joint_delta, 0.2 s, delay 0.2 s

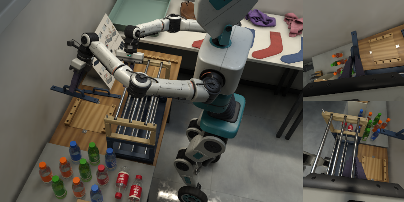R joints 87 -10 -70 63 -88 82 -30, 446 217 1040, -9 48 -87, 98 18 0, 12. L joints 106 34 -94 59 -108 97 21, 642 387 1090, 23 39 -89, 4 -92 -39, 12. Torso joints 366. Base. Camera -28 1222 2174, 21 -63 -75, -93 -37 4

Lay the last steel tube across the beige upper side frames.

R483509498516495481500488 L500500500500500500500488 B500500500
